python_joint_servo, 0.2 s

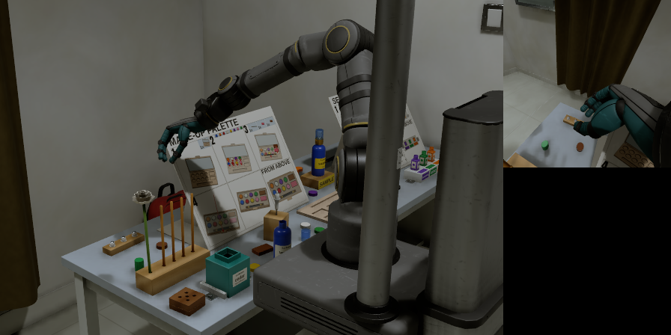R joints 53 33 51 102 28 25 -26, 564 33 251, 0 56 -83, 100 1 0, 20, tips 13 23 104, 18 55 105, 3 55 105. Torso joints 563. Base. Camera -502 971 739, 61 -71 -34, -76 -65 0
arm.servo_j([0.920, 0.576, 0.884, 1.777, 0.491, 0.440, -0.453])
arm.gripper.move(0.020)
arm.move_thumb(0.013, 0.023, 0.104)
arm.move_index(0.018, 0.055, 0.105)
arm.move_middle(0.003, 0.055, 0.105)
torso.move(0.563)
base.move(0.000, 0.000, 0.000)

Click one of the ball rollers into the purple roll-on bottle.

arm.servo_j([0.879, 0.586, 0.856, 1.759, 0.472, 0.428, -0.435])
arm.move_thumb(0.013, 0.023, 0.105)
arm.move_middle(0.003, 0.055, 0.106)
